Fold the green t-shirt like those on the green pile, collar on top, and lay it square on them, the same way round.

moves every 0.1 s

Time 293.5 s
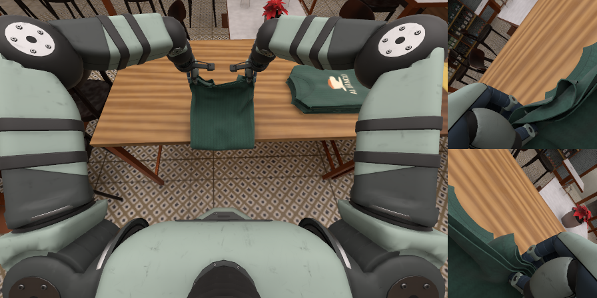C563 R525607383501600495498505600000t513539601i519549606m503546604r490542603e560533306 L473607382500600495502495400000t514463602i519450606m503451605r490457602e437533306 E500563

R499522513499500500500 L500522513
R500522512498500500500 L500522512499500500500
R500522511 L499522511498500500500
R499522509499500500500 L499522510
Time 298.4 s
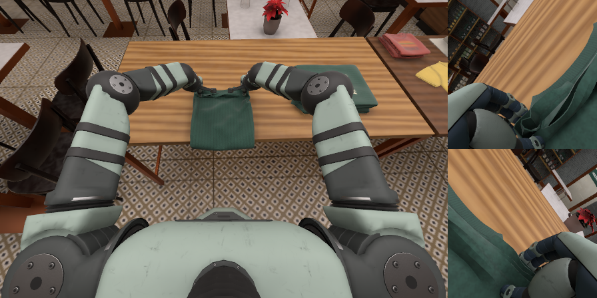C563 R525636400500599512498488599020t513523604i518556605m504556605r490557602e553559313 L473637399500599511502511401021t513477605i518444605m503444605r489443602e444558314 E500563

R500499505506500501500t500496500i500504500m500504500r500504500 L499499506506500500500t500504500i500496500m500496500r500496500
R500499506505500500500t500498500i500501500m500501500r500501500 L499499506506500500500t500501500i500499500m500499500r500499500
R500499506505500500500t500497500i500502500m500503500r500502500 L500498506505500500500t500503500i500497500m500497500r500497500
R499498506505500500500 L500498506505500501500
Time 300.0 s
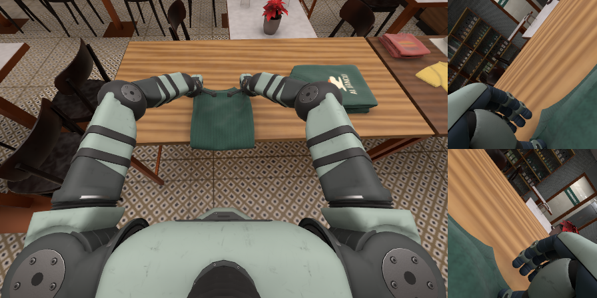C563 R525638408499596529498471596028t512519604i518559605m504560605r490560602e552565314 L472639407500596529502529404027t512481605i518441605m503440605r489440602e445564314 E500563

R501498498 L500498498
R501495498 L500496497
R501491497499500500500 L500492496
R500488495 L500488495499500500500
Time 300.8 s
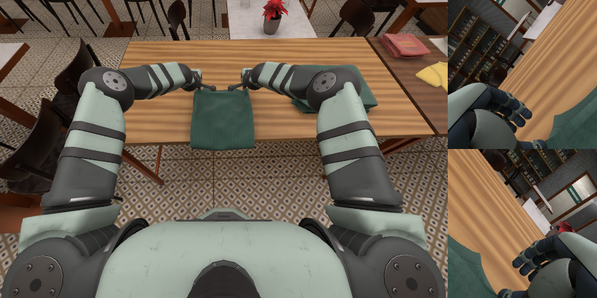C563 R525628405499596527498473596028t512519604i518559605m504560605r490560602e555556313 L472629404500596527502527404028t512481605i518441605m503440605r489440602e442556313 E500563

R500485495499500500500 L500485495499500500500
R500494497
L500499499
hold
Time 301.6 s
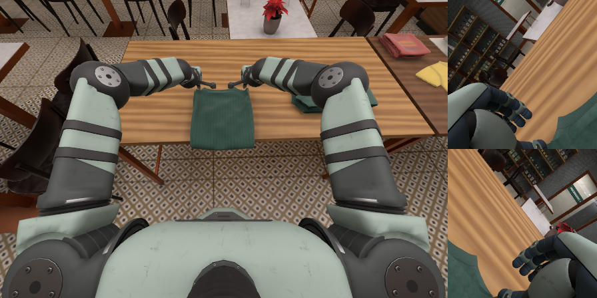C563 R525626404499597526498474597028t512519604i518559605m504560605r490560602e555553312 L472627403500597526502526403028t512481605i518441605m503440605r489440602e441553313 E500563

B469498503
B455497505
B446497505
B444497505
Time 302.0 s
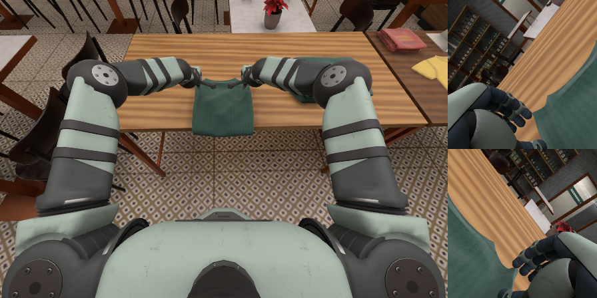C563 R525625404499596526498474596028t512519604i518559605m504560605r490560602e556552315 L472626403500596527502527404028t512481605i518441605m503440605r489440602e441552316 E500563

B448497505
B457497504
B471498503
hold
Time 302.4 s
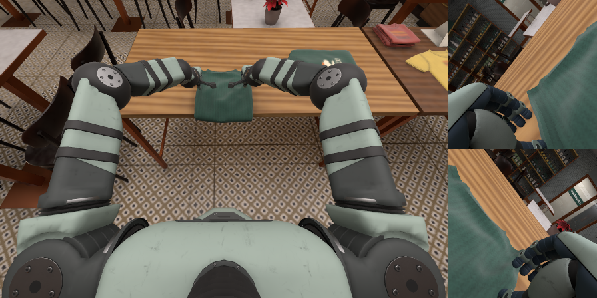C562 R525625406499596526498474596028t512519604i518559605m504560605r490560602e555554315 L472627404500596526502526404028t512481605i518441605m503440605r489440602e442553316 E500563

hold
hold
hold
hold
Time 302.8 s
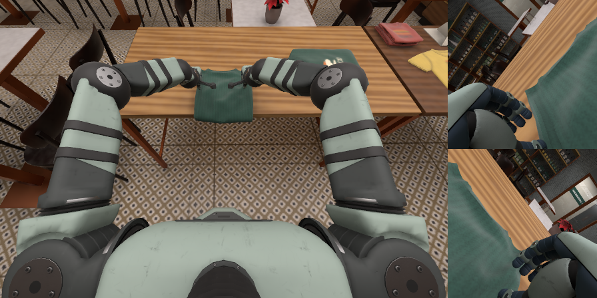C563 R525626404499597526498474597028t512519604i518559605m504560605r490560602e555554312 L472628403500597526502526403028t512481605i518441605m503440605r489440602e442553312 E500563

hold
hold
hold
L500501500
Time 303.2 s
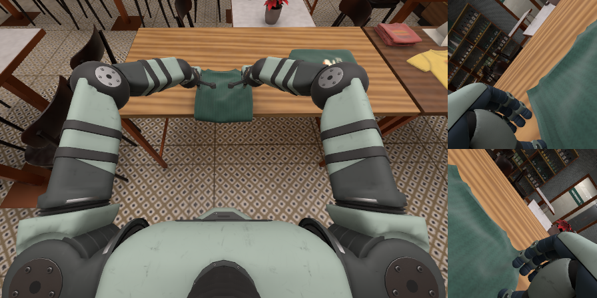C563 R525626404499597526498474597028t512519604i518559605m504560605r490560602e555553313 L472627403500597526502526403028t512481605i518441605m503440605r489440602e441553313 E500563

hold
hold
R501496493501500500500t500498500i500503500m500502500r500502500 L501496493501500500500t500502500i500498500m500498500r500498500
R502494487502500500500i500502500 L502494488502500500500t500501500i500499500m500499500r500499500
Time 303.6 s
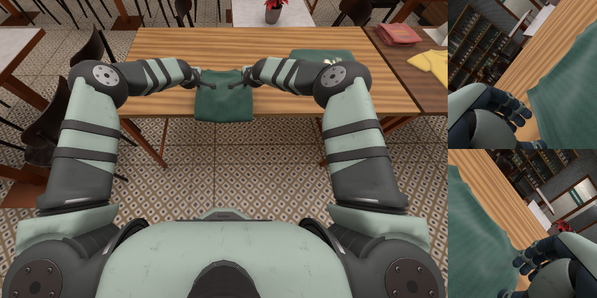C563 R525625403499596527498473596030t512518604i518561605m504561605r490561602e556553312 L473627402500596527502527404029t512482605i518440605m503439606r489439602e441552313 E500563

R502493483503501500500t500496500i500504500m500504500r500504500 L503493484503500500500t500504500i500496500m500496500r500496500
R502494482504501500500t500498500i499501500m500501500r500501500 L504493482504501500500t500501500i500499500m500499500r500499500
R502494481504500500500t500496500i499504500m500504500r500504500 L504493481504501500500t500504500i500496500m500496500r500496500
R503495480504500500500t500499500i500501500m500501500r500501500 L503495481504500500500t500501500i500499500m500499500r500499500
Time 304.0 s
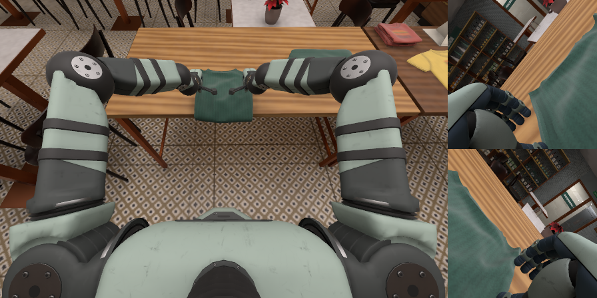C563 R525623396500595532498468595037t512515604i517564605m503565605r490565602e561547311 L474624395500595532501532405035t512484605i518436605m503436606r489436602e437547311 E500563

R502495479504501500500t500496500i500504500m500504500r500504500 L504495480504500500500t500504500i500496500m500496500r500496500
R502496479504501500500t500499500i500501500m500501500r500501500 L504496479504501500500t500501500i500499500m500499500r500499500
R502496477504500500500t500495500i500504500m500504500r500504500 L503496478505501500500t500504500i500496500m500497500r500496500
R502497476505500500500t500499500i500501500m500501500r500501500 L503498476505500500500t501501500i500499500m500499500r500499500
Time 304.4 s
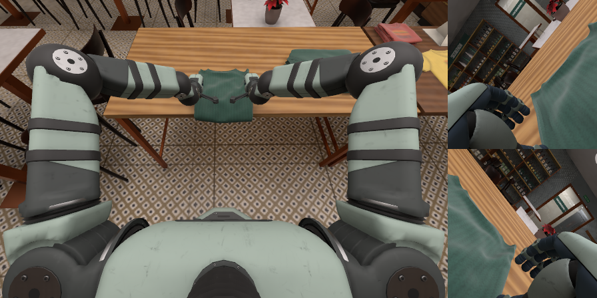C563 R526621387500593538499462593043t512511604i518567605m503568605r490568602e565542309 L476623387500592539500539408041t512487605i518433605m503434606r489433602e435543310 E500563

R501498475505500500500t500496500i500504500m500504500r500504500 L504498476505500500500t501504500i500496500m500496500r500496500
R501499475506501500500t500499500i500501500m500501500r500501500 L504499475506501500500t500501500i500499500m500499500r500499500
R501502473507501500500t501496500i500504500m500504500r500504500e507502499 L502501473507500500500t500504500i500496500m500496500r500497500
R500504470508500500500t501499500i500501500m500501500r500501500 L501504470508500500500t500502500i500499500m500499500r500499500
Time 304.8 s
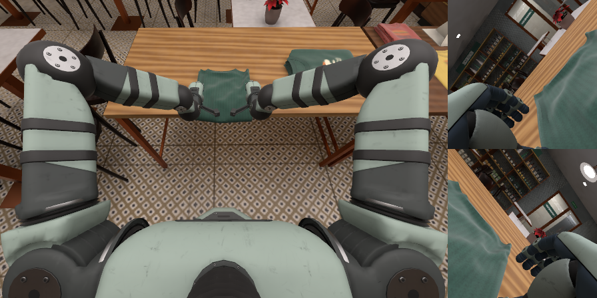C563 R527622377500588547500453588049t513509604i518570605m503571605r489571602e568541308 L477623376500588547500547412047t513490605i518430605m503430606r489430602e433542309 E500563

R501507468509500500500t500496500i500504500m500504500r500504500 L501508468509500500500t500505500i500496500m500496500r500496500e499514505
R500509467509500501500t500499500i500501500m500501500r500501500 L500510468509499501500t500502500i500499500m500499500r500499500e497523506
R499511468509499501500t500495500i500504500m500504500r500504500 L499512469509499500500t500504500i500496500m500496500r500496500e496534508
R498512471509499500500t500498500i500501500m500501500r500501500 L500512472509500500500t500502500i500498500m500498500r500498500e489547507
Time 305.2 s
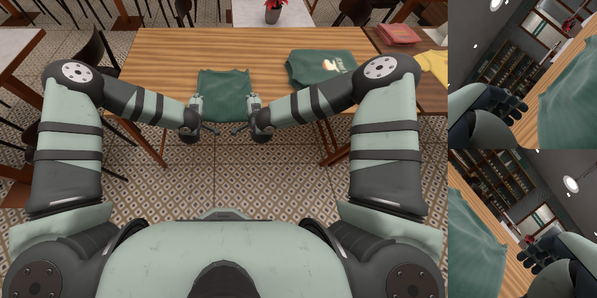C563 R527626365500582558500442582055t513505605i518573605m503574605r489574602e570547309 L477627364500581558500558419054t513494605i518427606m503427606r489427602e432551312 E500563

R498512476509500500500t500495500i500504500m500504500r500504500 L500512478509500500500t500505500i500495500m500495500r500495500e483553503
R499513482509500500500t500498500i500502500m500501500r500501500 L499512484509500500500t500502500i500498500m500498500r500498500e486544500
R500513489509500500500t500496500i500505500m500504500r500504500 L499513490509500500500t500505500i500496500m500496500r500496500e498529501
R499513494509500500500t500498500i500502500m500502500r500502500 L500513494509500501500t500503500i500498500e509516502
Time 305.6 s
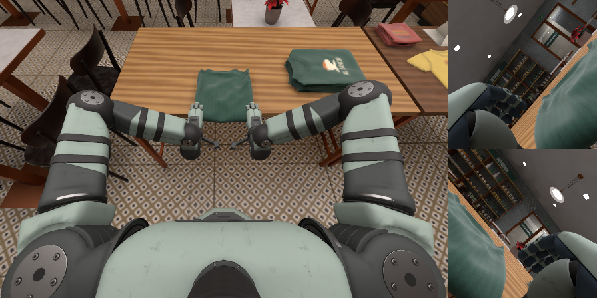C563 R527631359500574568500432574062t513502605i518577605m503577605r489577602e573562311 L476632359501573568500568427062t512498605i518423606m503423606r489423602e426569312 E500563

R499513498509500501500t500496500i500504500m500505500r500505500 L501514498509500501500t500505500i500495500m500495500r500495500
R499514500509500501500t500493500i500507500m500507500r500507500 L501514500508500500500t500507500i500493500m500493500r500493500
R499515501508500500500t500491500i500508500m500509500r500508500 L500515501507500500500t500509499i500492499m500491499r500492500
R500515501507500500500i500506499r500507500 L500515501507499500500i500494499r500494500
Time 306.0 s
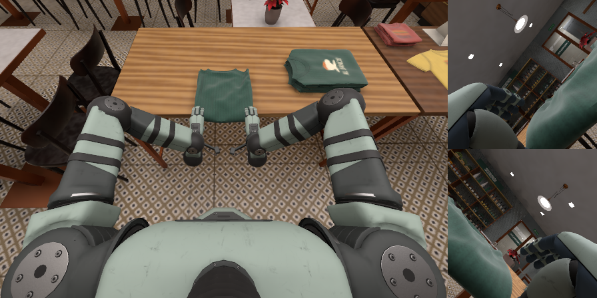C563 R526637360500565576500424565080t512493604i518586605m503585606r489585602e566569313 L476638360500565576500576435079t512507604i518415605m503415605r489414603e432574313 E500563

R500514501506500500500 L500514501507499500500
R499512503506500500500t500499500 L500512503506500500500i500499500m500499500
R499510506505500500500 L500511506505501500500
R500510508504500500500 L500510509504500500500
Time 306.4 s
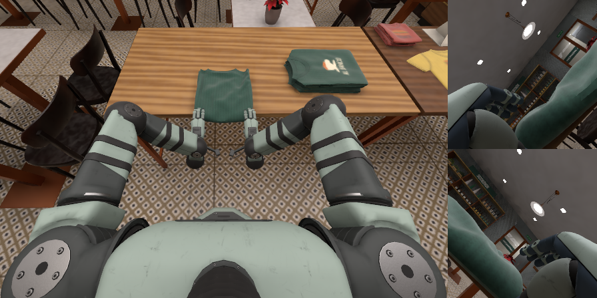C563 R526642362500559581500419559080t512491604i518584606m503587606r489588602e560574314 L477643362500558581500581442080t512509604i518413605m503413605r489413603e439579314 E500563

R500509510503500500500 L500509510503500500500
R500508510503500500500 L500508510502500500500
R499505506 L500504506
hold
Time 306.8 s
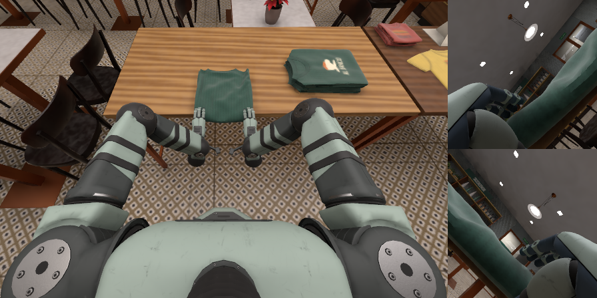C563 R526645366500556583500417556080t512491604i518584606m503587606r489588602e554577313 L477646366500556583500583444080t512509604i518413605m503413605r489413603e445580314 E500563

R500499499
hold
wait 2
R500499500 L500500499
R500499501 L500500500
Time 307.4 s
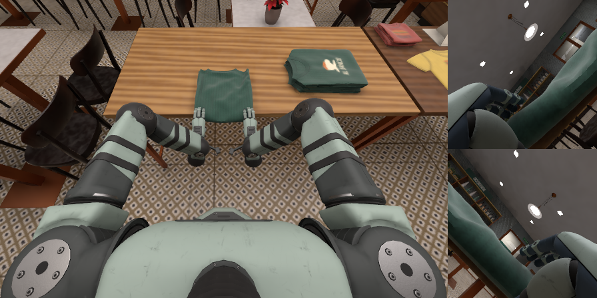C563 R526645366500556583500417556080t512491604i518584606m503587606r489588602e554577314 L476646366500556583500583444080t512509604i518413605m503413605r489413603e445580314 E500563

hold
hold
hold
R500500505t500499500i500504499m500501500r500501500 L500499505i500499500m500499500r500499500
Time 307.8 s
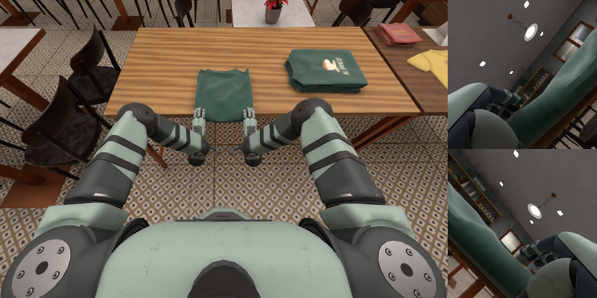C563 R526645367500556583500417556080t512491604i518584606m503587606r489588602e554577314 L477646366500556583500583444080t512509604i518413605m503413605r489413603e445580314 E500563

R500500512i500505499m500502500 L500500512
R500500515 L500500515t500501499m500499500r500498500
R500500513t500499500i500503499r500501500 L500500513t500501500r501500500
R500500511 L500499511t500502499i500498499m500499500r500499500
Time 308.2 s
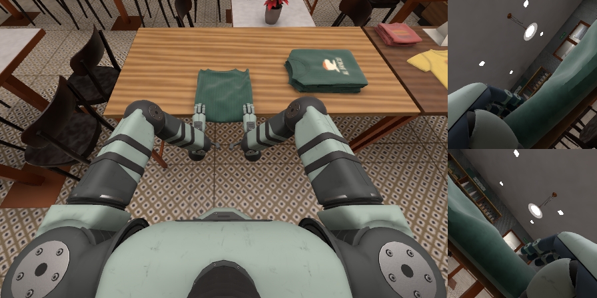C563 R526646373500556583500417556080t512490603i518587605m503589606r489590602e549575314 L477646373500556583500583444080t512510603i518413605m503412605r489411603e451578314 E500563

R499499510 L500499510t500501500
R499499508 L499499508
R500499507 L500499507
R500498506 L500498506
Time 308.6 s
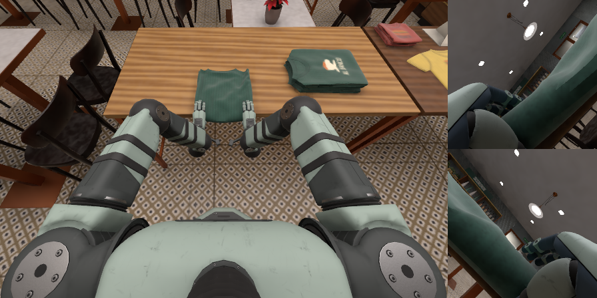C563 R526646377500556583500417556080t512490603i518589604m503589606r489590602e546575313 L477646377500556583500583444080t512510603i518414605m503411605r489410602e455577314 E500563

R500498505 L500498504
R500497503 L500497503
R500497501i500499500r500499500 L500497502t500499500i500497499r500501500
R500496499 L500496499
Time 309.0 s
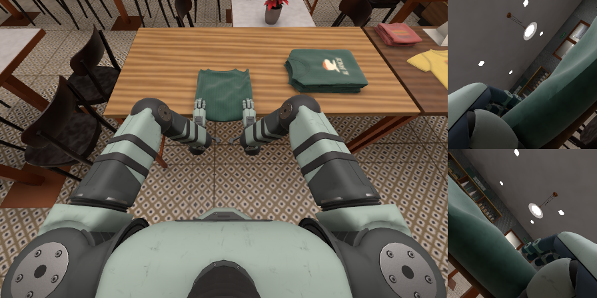C563 R526645378500556583500417556080t512490603i518587605m503589606r489589602e545574313 L477646378500556583500583444080t512509603i518414605m503411605r489411603e456576314 E500563

R500496497t500503501i500499501m500499500r500499500 L500496497i500499500m500502500
R500495496t500504501i500499500r500496500 L500494496t500498501m500503500r500502500
R500494495t500516503i500493501m500495500r500493500 L500494495t500496501i500501500m500502500r500501500
R500493495t500503501i500499500m500498500r500499500 L500494494i500502500r500504500
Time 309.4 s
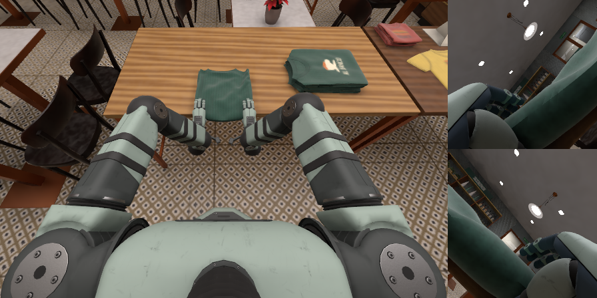C563 R526643377500556583500417556072t513499606i517582606m503586606r489584602e547573314 L477644377500556583500583444080t513507604i518414605m503413605r489413603e454574314 E500563

R500494495t500501500i500499500m500496500r500498500 L500494495t500489502i500503501m500503501r500506500
R500495496m500500499r500497500 L500495496t500498500i500501500m500502500r500500499
R500497496t500509501i500495501m500497500r500495500 L500496496t500497500i500504500m500505500r500501500
R501497497t500498499i500500499m500499500r500500499 L500497496t500499499i500502500m500505500r500504500
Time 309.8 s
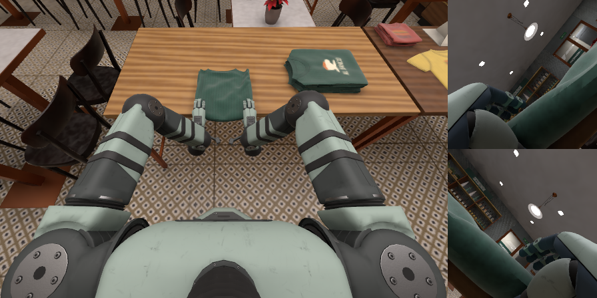C563 R526641376500556583500417556068t513501606i517580606m503584605r489581602e548571314 L477642376500556583500583444070t513501605i518420607m503417605r489416602e452573314 E500563

R501497497499500500500t500500499i500498499m500496500r500498500 L500497496t500497500i500501499m500505500
R500497497t500499499i500498499m500495500r500495500 L500497497t500496500i500502498m500505500r500504500
R500497497t500503500i500495500m500495500 L500497497499500500500t500496500i500503498m500505500r500504500
R500497497t500504500i500494500m500495500r500495500 L500497497t500496500m500505500r500504500
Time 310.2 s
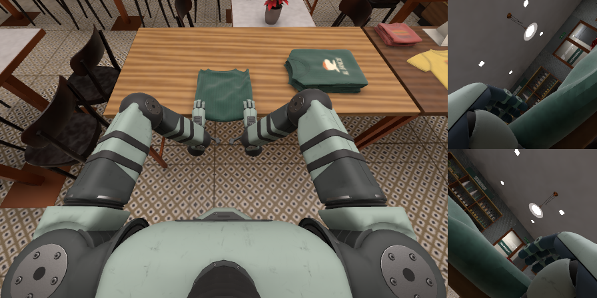C563 R527641375500557582500418557064t513501605i517576605m503578605r489577602e549570314 L477641375500557582500582443060t513497605i517425606m503424605r489422602e451573314 E500563

R500497497499500500500i500494500m500495500r500495500 L500498497t500496500i500504499m500505500r500505500
R500498497t500503500i500495500m500495500r500495500 L500498497t500496500m500505500r500505500
R500498497t500505500i500495500m500495500r500495500 L500498497499500500500t500496500i500505500m500505500r500505500
R500499497t500503500i500496500m500495500r500495500 L500499497t500496500i500505500m500505500r500505500
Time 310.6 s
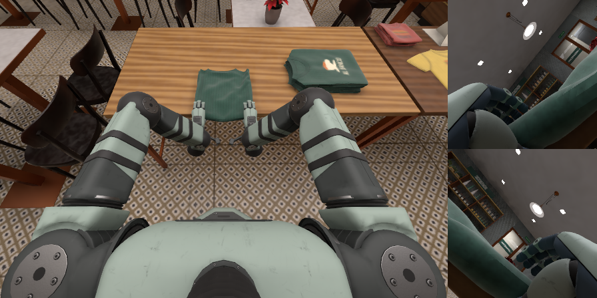C563 R526640374500558582500418558053t513505605i517570605m503572605r489570602e550569314 L477641374500558582500582442050t513493605i517429605m503430605r489428602e450572314 E500563

R500499497t500504500i500495500m500495500r500495500 L500499497t500496500i500505500m500505500r500505500
R500499497499500500500t500503500i500496500m500495500r500496500 L500499497t500496500i500505500m500504500r500505500
Rt500505500i500495500m500495500r500496500 L500499497499500500500t500496500i500505500m500504500r500505500
R500499498t500507500i500496500m500495500r500496500 L500499497t500496500i500504500m500504500r500505500
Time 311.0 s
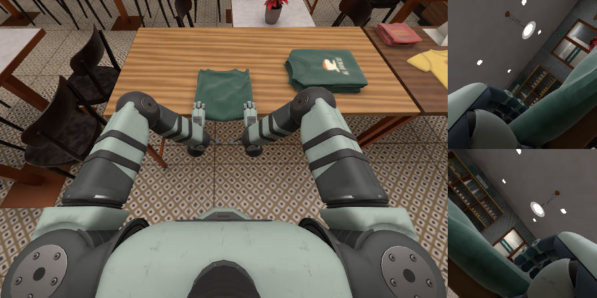C563 R526640373500558581500419558042t513510605i517564605m503566605r489565602e551569314 L477641373500559581500581441040t513488605i517436605m503435605r489435602e449572315 E500563

R500499497t500505500i500496500m500495500r500495500 L500498497t500496500i500504500m500505500r500505500
R500499497499500500500t500504500i500496500m500495500r500496500 L500498497t500496500i500504500m500504500r500504500
R500499497t500504500i500496500m500495500r500496500 L500499497t500495500i500505500m500504500r500505500
R500499497t500505500i500496500m500495500r500496500 L500500497499500500500t500495500m500504500r500504500
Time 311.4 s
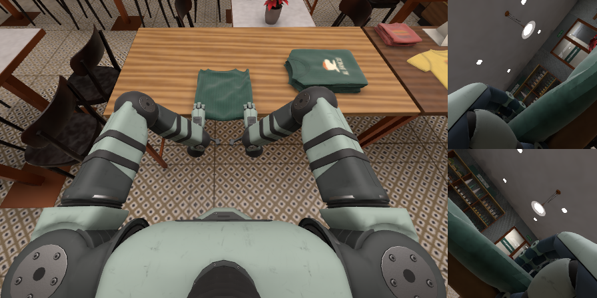C563 R527640373500559581500419559031t513515605i517559605m503559605r489560602e551568314 L477641373500559581500581441029t513483605i517441605m503441605r489440602e449572315 E500563

R500499497t500505500i500496500m500495500r500496500 L500499497t500495500i500504500m500504500r500505500
Rt500506500i500496500m500496500r500496500 Lt500495500i500504500m500504500r500504500
R500500497499500500500t500506500i500495500m500496500r500495500 L500499497t500495500i500505500m500504500r500504500
Rt500506500i500496500m500496500 L500500497499500500500t500495500i500504500m500504500r500504500
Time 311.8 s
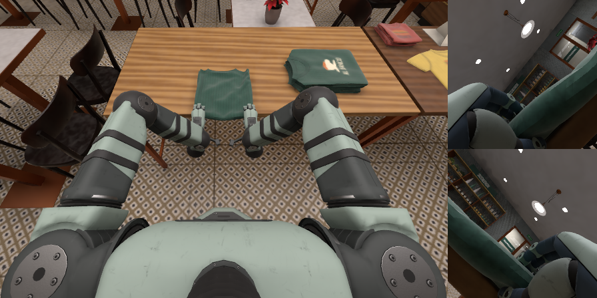C563 R526640372500560580500420560019t513522605i517554605m503554605r489554602e552568314 L476641372500560580500580440019t513477605i517446605m503446605r489445602e448571315 E500563

Rt500506500i500495500m500495500r500495500 L500500497t500495500i500505500m500505500r500505500
R500499497499500500500t500506500i500496500m500495500r500496500 Lt500494500i500504500m500505500r500505500
R500500497t500506500i500495500m500495500r500495500 L500500497499500500500t499494500i500505500m500505500r500505500
R500500497499500500500t499506500i500495500m500495500r500494500 Lt499494500i500506500m500506500r500506499
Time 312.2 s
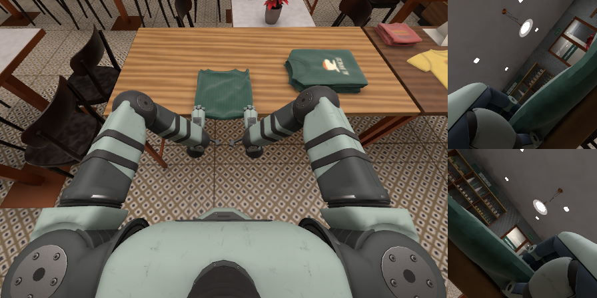C563 R526640371500561579500421561008t513528605i517549606m503549606r489549603e552568314 L476641371500561579500579439008t513472605i517451606m503451606r489451603e448571315 E500563

Rt499507500i500494500m500494500r500494500 L500500497499500500500t500493500i500506500m500506500r500506499
R500500498499500500500t500508499i500493499m500494499r500494499 Lt500492499i500507499m500507499r500506500
Rt500506499i500492499m500493499r500493499 Lt500496499i500508498m500508499r500505500
Rt500504498i500493498m500492498r500493499 Lm500509498r500506500
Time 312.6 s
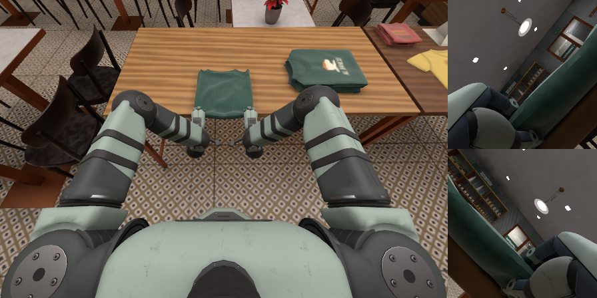C563 R526641371500562579500421562005t513528606i518547607m503545607r489543603e552568314 L476641371500561579500579439005t513473606i518454606m503455607r489456603e448571315 E500563

Rt500507498i500495498m500493498 Lt501483495i499509497m501506497r501506499
Rt502525491i499487495m501493496 Lt503468487i499515493m502508494
Rt504539482i498480491m501490494 Lt505456476i498523488m502512491
Rt506545474i497475487m501487492 Lt506457474i499525486m501514491r502507496
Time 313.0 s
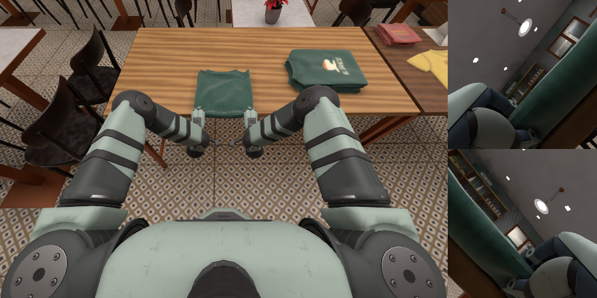C563 R526641371500561579500421561002t513530606i518546606m502544607r488541603e552568314 L476641371500561579500579439002t512469606i517454606m503455606r489458604e448571315 E500563

Rr502492496 Li499525487m501514492
hold
Lr501506497
hold
Lt505459475
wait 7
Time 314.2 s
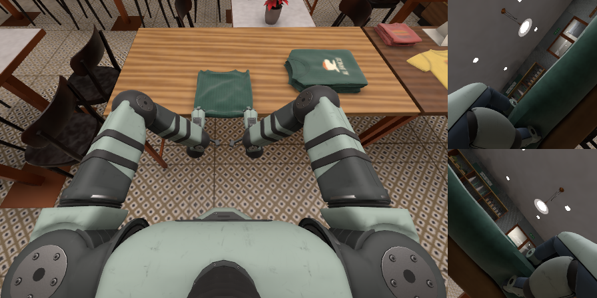C563 R526641371500561579500421561002t514531606i518546606m506545607r488538602e552568314 L476641371500561579500579439001t514469605i518454606m502456606r490459603e448571315 E500563

hold
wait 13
R500494500499500500500 L500495500499500500500
R500489501498500500500 L500489501498500500500
R500485502497500500500 L500484501497500500500
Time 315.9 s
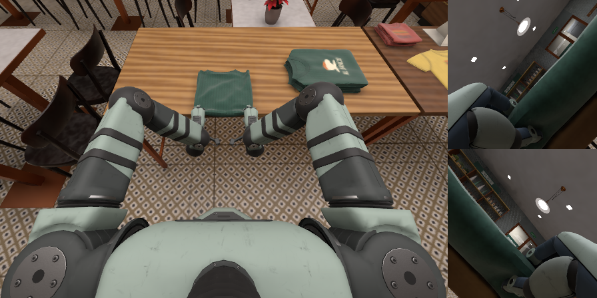C563 R526638371500563578500422563002t514531606i518546606m506545607r488537601e553565314 L477639372500563578499578437001t514469605i518454606m502457606r490460602e447569315 E500563

R500483502497500500500r502496498 L500482502497499500500
R500480503497500500500 L500480503496500500500e505476500
R500480504496500500500e494476497 L500479503496500500500e509473498
R500479504495500500500e492472496 L500477503496500500500
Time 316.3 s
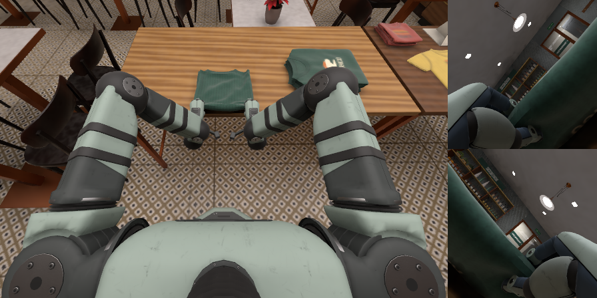C563 R526630373500567574500426567002t514531606i518546606m506545607r489537602e553556313 L476630373500567574500574433001t515469605i518454606m502457606r490460602e448559314 E500563

R500477504495500499500e490469494 L500477503495500500500
R500477504495501499500e490469492 L500477503494500500500
R501477504495501500500e489469490 L500477504494499500500
R501478504495500500500e490470489 L500478504495500500500
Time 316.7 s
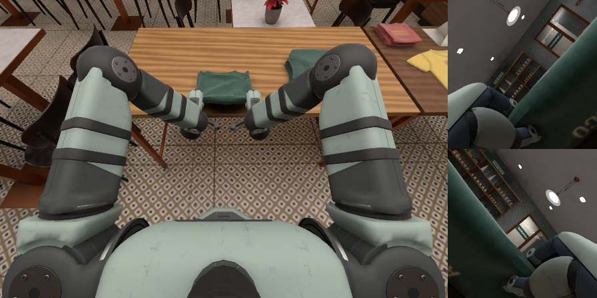C563 R527621375500573569500431573002t514531606i518546606m506545607r489537601e550544310 L476622375500573568500568427001t515469605i518454606m502457606r490460602e451545311 E500563

R500479504495500500500 L501478504495500500500
R500480504495500499500 L501479503495500500500
R500482504495501499500 L500482503495500500500
R500485503496501500500 L499484503496500500500
